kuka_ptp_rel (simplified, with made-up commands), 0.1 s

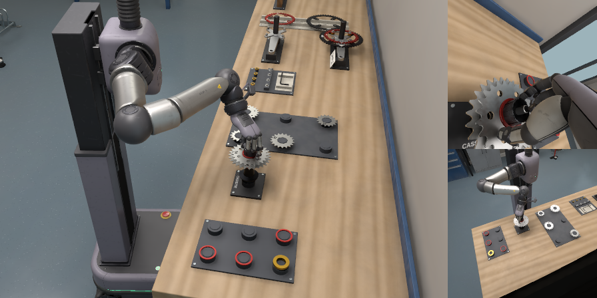R joints 117 84 66 133 -123 -98 99, 408 -313 126, 0 -1 -100, 58 -82 1, 34, tips 12 8 105, 12 71 105, 5 37 62, -8 34 55. Torso joints 776. Base. Camera 342 -1313 916, -1 79 -62, 100 1 0

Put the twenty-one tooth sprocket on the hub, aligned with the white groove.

PTP_REL {A1 1.29, A2 -0.39, A3 1.02, A4 -0.23, A5 1.63, A6 -1.34, A7 -0.72}
